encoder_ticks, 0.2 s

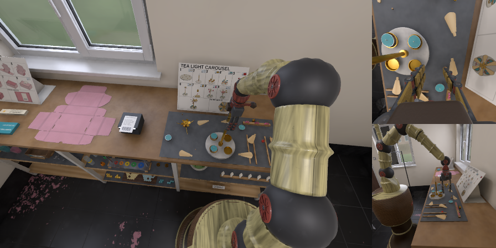R joints 5 15 34 89 1 42 -97, 594 -48 92, 0 1 -100, 100 2 0, 52. Torso joints 185. Base. Camera 50 192 865, 57 1 -82, 2 -100 0
2107,2215,2432,3063,2058,2529,947,52,185,0,0,2048

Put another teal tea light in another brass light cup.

2169,2249,2425,3028,2052,2531,794,52,185,0,0,2048
